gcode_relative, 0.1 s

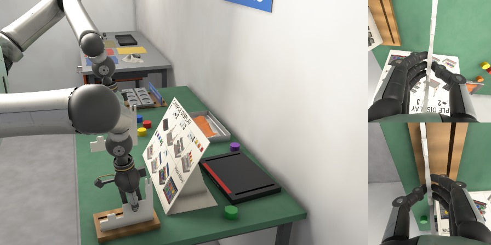R 472 -139 913, 13 5 -99, -6 100 5, 2, tips 0 -11 145, 23 9 147, 0 9 147, -23 9 147. L 468 113 1064, 14 0 -99, -5 100 0, 2, tips 0 10 144, 23 -10 146, 0 -10 146, -23 -10 146. Base. Camera 367 -1024 1617, 26 87 -43, 96 -29 1

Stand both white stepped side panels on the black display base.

T1 G91 G1 X0.2 Y-0.5 Z7.1 A0.0 B0.0 C0.0 S0.0
T2 G91 G1 X0.8 Y-0.7 Z1.0 A0.0 B0.0 C0.0 S0.0
